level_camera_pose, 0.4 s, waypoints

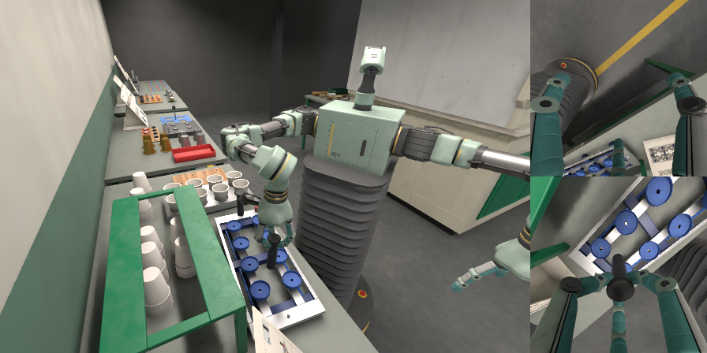R 33 489 499, 0 100 1, 79 -1 62, 22, tips 0 -17 145, 17 11 146, -17 10 146. L 536 489 345, 0 100 0, 30 0 -95, 142, tips 0 82 147, 71 -41 147, -71 -41 147. Base. Camera 708, 1 49 87, 100 -2 0
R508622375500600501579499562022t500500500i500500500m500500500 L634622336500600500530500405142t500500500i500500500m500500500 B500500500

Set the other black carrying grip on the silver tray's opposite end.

R521623348500600500579500562007t500510496i482492490m518492490
